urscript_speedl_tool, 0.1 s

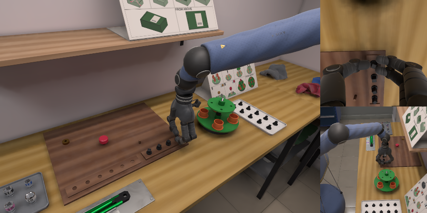R 106 547 600, 0 100 -1, 49 -1 -87, 12, tips 0 -20 159, 15 15 160, -15 15 160. Base. Camera 574, 3 55 83, 100 -6 0

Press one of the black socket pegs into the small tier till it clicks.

speedl(in_tool([0.002, 0.008, 0.007, 0.00, 0.00, 0.00]), a=5)
rq_move(248)
set_thumb([0.000, 0.021, 0.001])
set_index([0.000, -0.018, -0.002])
set_middle([0.000, -0.018, -0.002])
set_base([0.000, 0.000, 0.00])
